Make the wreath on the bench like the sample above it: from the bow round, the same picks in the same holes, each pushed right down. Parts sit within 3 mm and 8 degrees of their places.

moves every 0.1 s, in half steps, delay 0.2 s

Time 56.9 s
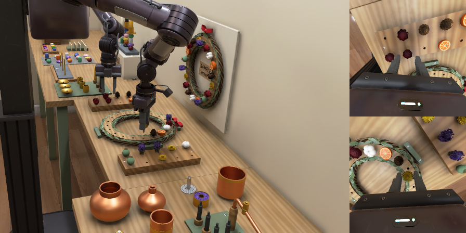C523 R487649563500600500474500403030e509543502 L440647643500600500600500509038e401537693

R500522496 L498540500
R500518498 L500536500
R498514498 L498526498
R498510498502498500500 L498516498500500500462
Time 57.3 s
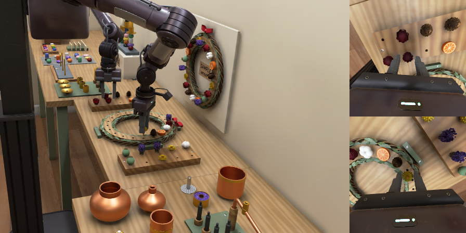C523 R487654563500600500474500403030e508545503 L440655643500600500600500509038e403541692

R498506498502484500500 L498508498
R498504498500470500500 L498502498
R500506498500462500500 L500500498
R498508498500462500500
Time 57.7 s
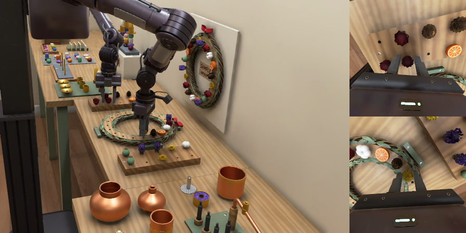C523 R487656562500600500482500402030e508546503 L440658643500600500600500509031e404542691

R498512496500462500500
R498516496500462500500
R498520496500462500500
R498524496500464500500e503498522
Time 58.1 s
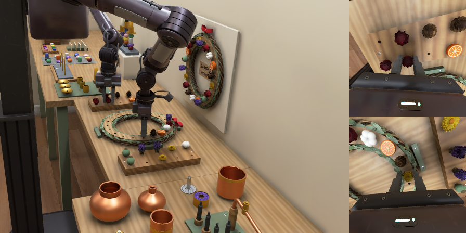C523 R487657563500600501512501401030e509544505 L440658643500600500600500509026e404542691

R498524496500478500500e501502518
R498522496
R498522496
R498520496
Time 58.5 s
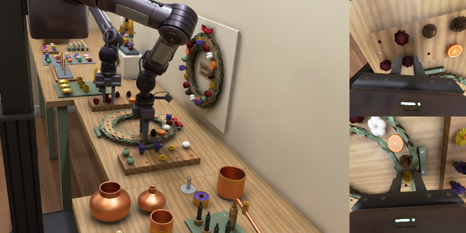C523 R487659563500600500532500405030e509544508 L440658643500600500600500509026e405542691

hold
hold
R498508496500502500513 L498478498e498488504
R498502496 L500454498e492476508
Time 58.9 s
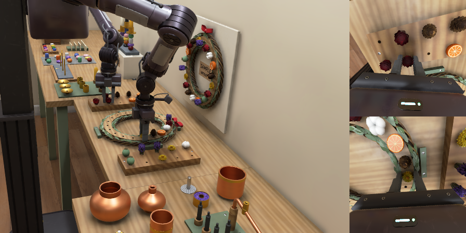C523 R487660563500600500532500405030e509544508 L440658643500600500600500509026e405542691

R498502496500500500500 L500426496500492500500e484468507
R498500496 L503410486500484500500
R498500494 L516430455502480500500
L532460421502476502500
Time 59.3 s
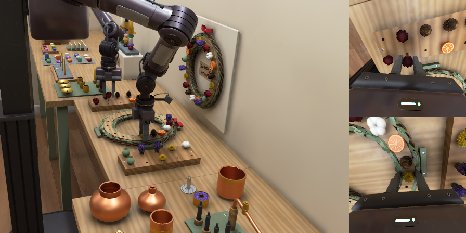C523 R487660563500600500532500405043e509544508 L441646643501600500599500514026e401536693

L542484404500476502500
R502496498 L545496400500476500500e620536453
R500480498 L543500398500474500500e617536439
R496458496 L543498398500474500500e613526429
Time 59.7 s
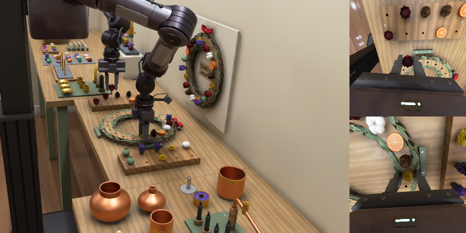C523 R486660562500600500532500405043e509544508 L448639626500600500595500531026e423542686

R495432486500506500500 L541498398500474500500e612510419
R493422470500514500494 L541498400500474500500e606492411
R491448436500518500500 L543498398500476500500e598478404
R486482405500522500500 L543500398500476498500e579488402
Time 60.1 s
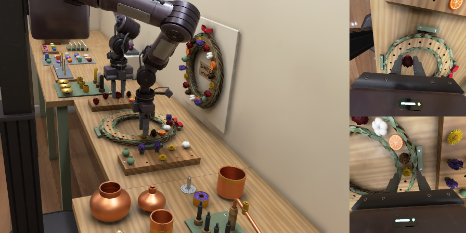C523 R486649560500600500528500404043e510537501 L458639604500600500587500549026e448545668

R483498393500522500500e457496384 L543500398500474498500e565488401
R483500395500522500500e442500377 L541498400498474500500e548494404
R481500395500522500500e424496378 L541498402498476500500e538494404
R483500399500522500500e411488386 L538504408498476500500e530494403
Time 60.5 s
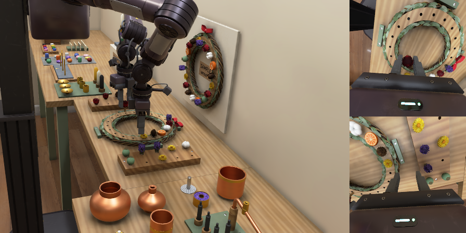C523 R484645540500600501513501401037e501534476 L468639581500600501576500565026e464542646

R484502407498522500500e412486406 L529530433500476498500
R488504421498520500500e419484428 L518554459500476498500e494544452
R490510448500518500500 L507552482498480498500e487548477
R495516474500514500500 L500538500498484500500e490530492
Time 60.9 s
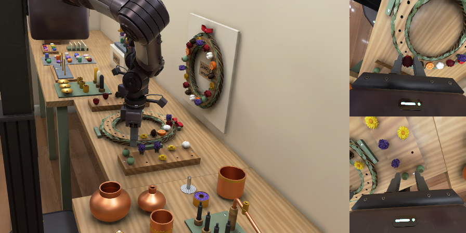C523 R480645518500600500496500400037e482531455 L476643563500600501562500578026e467546628

R496510490 L498520504
R498502498
R498500500
hold
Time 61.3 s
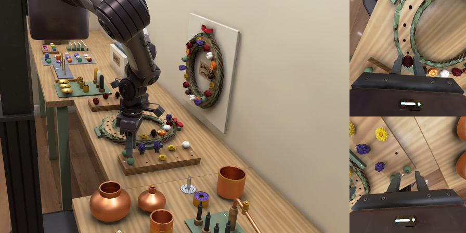C523 R480647512500600500488500401037e478531452 L477651562500600500555500584026e465550628

hold
hold
R498498504 L498498504
R498498506 L496498506
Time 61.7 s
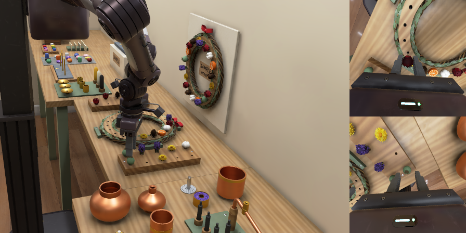C523 R480648512500600500488500401037e478531452 L477650561500600500555500584026e465550628

hold
hold
hold
R498516500 L498512500
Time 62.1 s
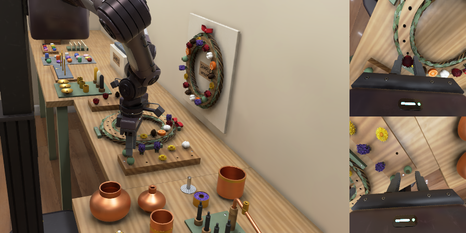C523 R480648513500600500488500401037e479531453 L477650562500600500555500584026e465550628

R498536500 L500522500
R498542502 L500518500
R500536502 L500510500500496498500
R498526502 L496508502500484498500
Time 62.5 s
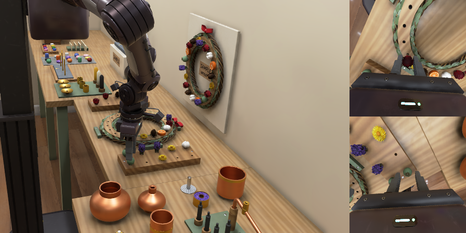C523 R480654513500600500488500401037e482534455 L477654562500600500555500584026e465552627

R496514502500502500463 L496506502500470500500
R496506500 L498506502500462500500
R498504500 L498508500500462500500
L498510502500462500500
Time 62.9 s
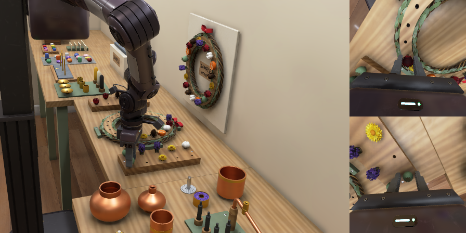C523 R480658513499600500487500401037e484536457 L477655562500600500537500593026e463555627

L498512502500462500500
L498516502500462500500
L498518502500464500500e492514496
L498518502500478500500
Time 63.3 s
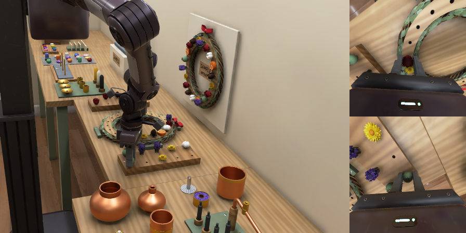C523 R480659512499600500487500401025e484536457 L477657562500600500509500600026e461559628

L498518502
L498514502
L498518502
L498516502500500500500
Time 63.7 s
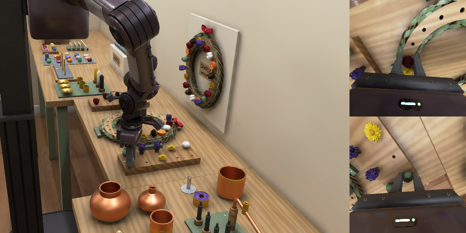C523 R480659513500600500487500401025e484536457 L477659562500600500499500600026e460560627

hold
L498512502
hold
L498510502500500500513
L498506502
L498502502
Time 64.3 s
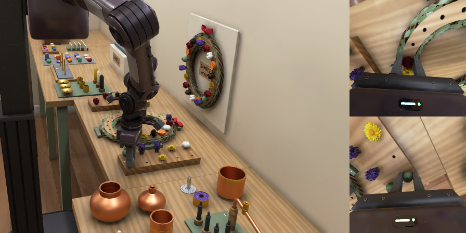C523 R480659513499600500487500401025e484536457 L477660562500600500499500600026e460560627

L498500502
hold
hold
hold
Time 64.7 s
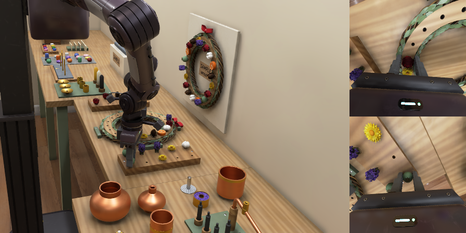C523 R480659512499600500487500401025e484536457 L477660562500600500499500600039e460560627

hold
R498496502 L498494500
R498482502 L498478500
R498464500 L498460504
R498438502 L495436514500504500500
R496420510 L495424528500508500505e514462537
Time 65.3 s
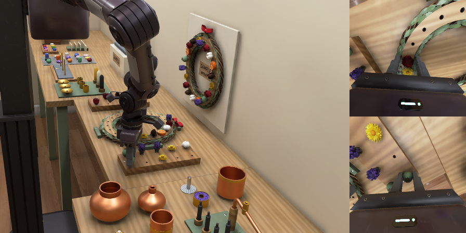C523 R480656513499600500487500401025e482534455 L477657562500600500499500600039e461559629

R488428534500498500500 L491448558500512500500e503466560
R483448559 L488480590500514500500e488476582
R480472581498498500500e577524566 L487498604500514500500
R478492593e594534592 L487502604500514500500
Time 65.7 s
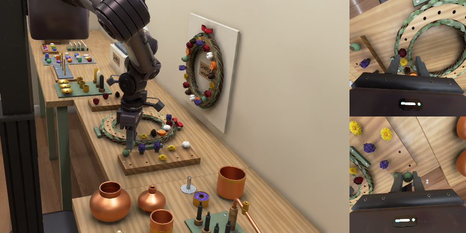C523 R478641517500600501488501401025e482531455 L476644571500600500506500600044e461552642

R474500595 L487500602500514500500
R472500593 L485500599500514500500
R472498593 L484498597500514500500
R472498593500498500500 L484498597500514500500
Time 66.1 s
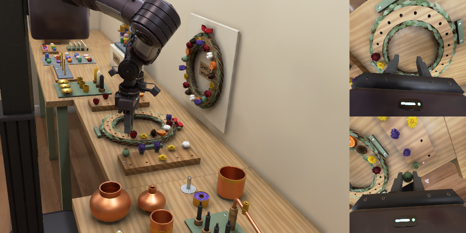C523 R474639538500600500489500401025e501540478 L473645594500600500517500599044e453547662

R474504593 L485500601500514500500e447466566
R478514587 L485500601500514500500
R485534559 L487498602500514500500
R491552528502498500500e492526534 L487500600502514500500
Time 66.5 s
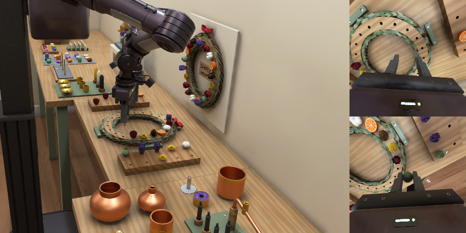C523 R469640558500600500489500401025e507548503 L470645617500600500528500596044e440541678

R494548508 L488500596502514500500
R498530498 L488498594500514500500
R500514496 L488500588500514500500
L491506574500514500500e463484516
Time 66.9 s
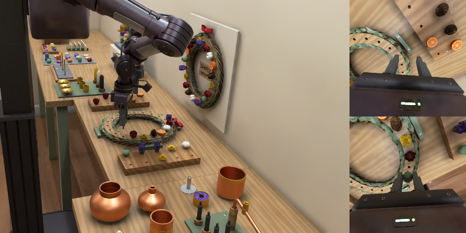C523 R467649565500600500490500400025e506553507 L468645639500600500538500592044e425535688

L494512550502512500500e486488507
L497516526502510500500
L498510508
hold
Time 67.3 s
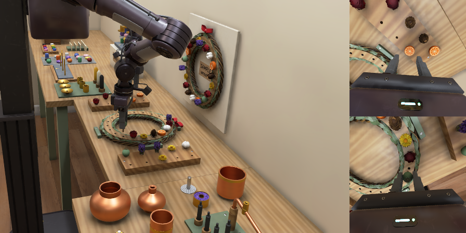C523 R467651565500600500490500400025e506553507 L466647653500600500547500588044e419533690

L498498498
hold
hold
hold
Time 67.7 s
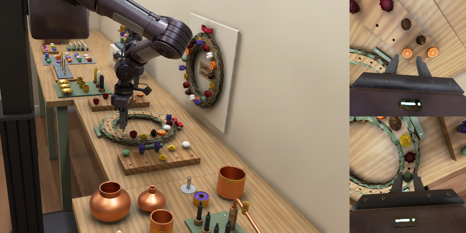C523 R467651565500600500490500400025e506553507 L466648654500600500548500588044e419533690

L500498496
R498500496 L502498494
hold
hold
hold
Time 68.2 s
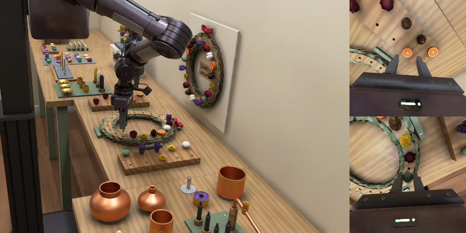C523 R467651564500600500490500400025e506553507 L467648654500600500548500588044e419533690

R500512494
R500524492
R500520492
R500510496500502500500
R498506498500516500500
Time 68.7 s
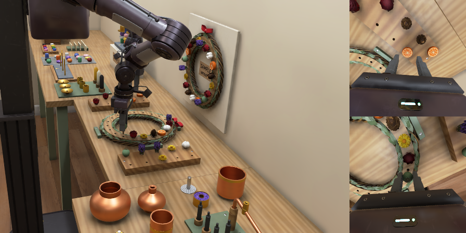C523 R467654564500600500490500400025e505554506 L466648654500600500548500588044e419533690

R498506500500530500500
R500506498500536500500
R498508498500538500500
R498510498500538500500
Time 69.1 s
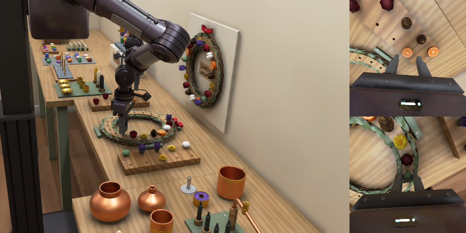C523 R467655564500600500475500403025e504557505 L466648654500600500548500588044e419533690

R498514498500538500500
R498518498500538500500
R500518498500536500500
R500518498500522500500e496506502
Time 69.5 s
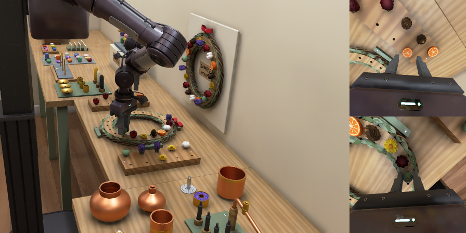C523 R467657564500600500448500415025e502560503 L466648654500600500548500588044e419533690

R498518498
R498514498
R498518498
hold
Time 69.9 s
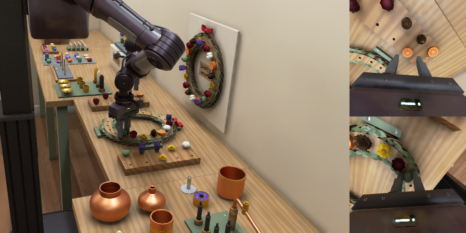C523 R467659564500600500437500422025e501560503 L466648654500600500548500588044e420533690

hold
hold
R500506496500500500512
R500502496
hold
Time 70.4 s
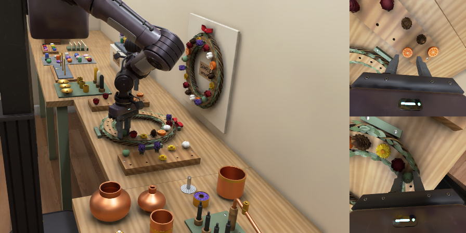C523 R467660564500600500437500422025e501561503 L466648654500600500548500588044e420533690

R500500496 L498498498
hold
hold
hold
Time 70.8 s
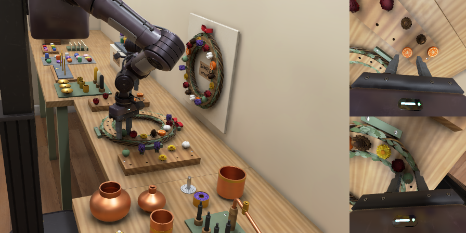C523 R468660563500600500437500422037e501561503 L466648654500600500548500588044e419533690

R498494500
R498478500
R500458498
R505432488
R513416475
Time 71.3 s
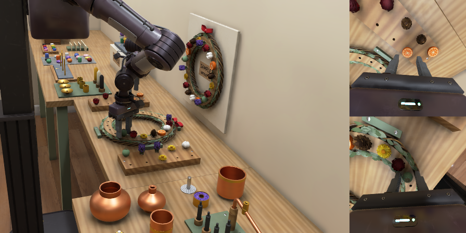C523 R467657564500600500437500422037e502559502 L466648654500600500548500588044e419533690

R531442445
R546478418500502500500
R552494404
R554500404e465448396
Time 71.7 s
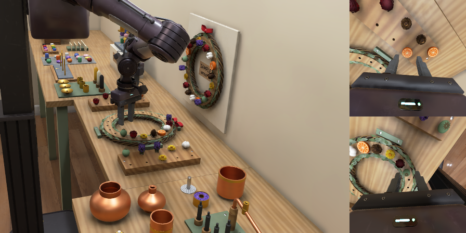C523 R473643555500600500437500422037e502550488 L466648654500600500548500588044e419533690

R550506414
R541512430
R526518453
R513522477
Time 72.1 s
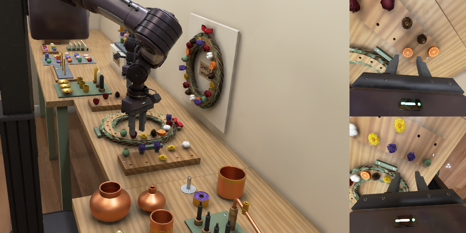C523 R484644535500600501436500423037e493540468 L466647653500600500548500588044e419533690

R504514490
hold
hold
hold
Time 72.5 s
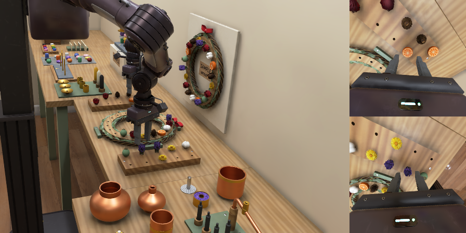C523 R487648530500600500436500423037e492540465 L467648654500600500548500588044e419533690

hold
R498518500
R498536500
R498542500
R500538500
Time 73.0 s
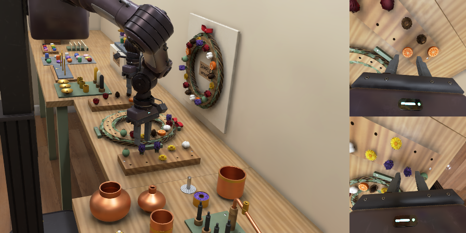C523 R487650531500600500436500423037e492542467 L466648653500600500548500588044e419533690

R500526500
R498514500500502500463
R498506500
R498504500
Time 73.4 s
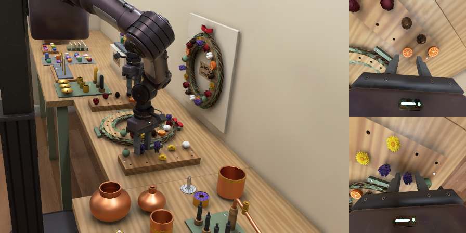C523 R487658531500600500436500423037e493545469 L466648654500600500548500588044e419533690

hold
hold
hold
hold
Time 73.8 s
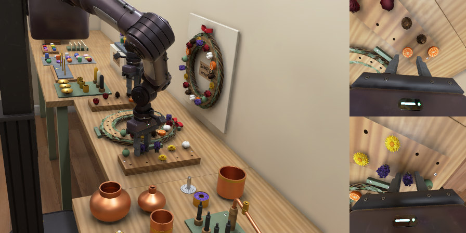C523 R487659531500600500436500423024e493545469 L466648654500600500548500588044e419533690

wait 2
R498482498
R498464498500498498500
R498440500500496498500
R494424508500494500500e504468494
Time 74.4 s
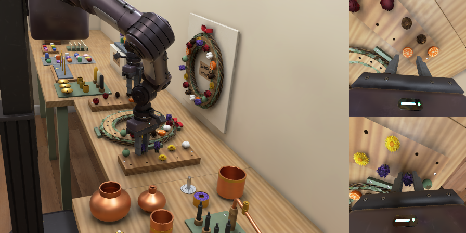C523 R487656531500600500436500423024e492543467 L466648654500600500548500588044e419533690

R472440533500490502500
R453466560498488500500
R444486576498488500500
R442496579500488500500
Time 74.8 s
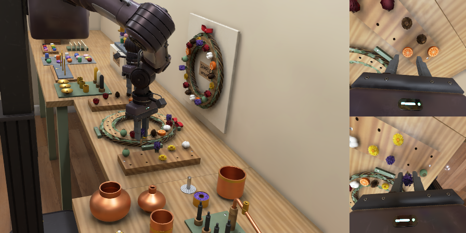C523 R483643535500600501441500420024e496542471 L466647653500600500548500588044e419533690

R442500577500488500500
R441500573500490500500e529538609
R441502573500490500500e527524619
R443508571500488500500e524504627
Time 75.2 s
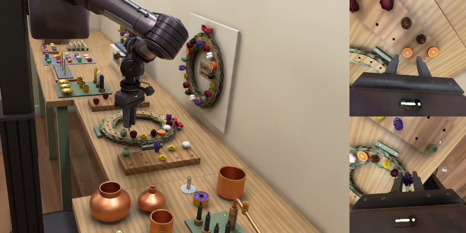C523 R471642553500600500448500414024e504551494 L466648654500600500548500588044e419533690

R455522558500488500500e513498607
R470536541500488500500e499510568
R483534519502490500500
R494526502502492500500
